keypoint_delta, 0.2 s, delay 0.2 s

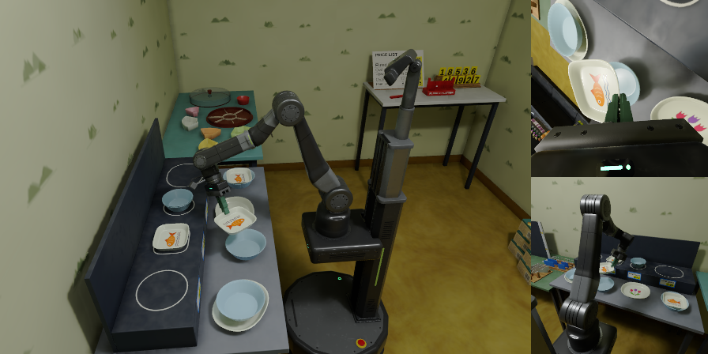R -166 885 1140, 32 88 -36, -59 48 65, 2. Base. Camera 1055, -1 54 84, 100 1 0

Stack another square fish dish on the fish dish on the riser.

R497490514465502482478497481 B500500500
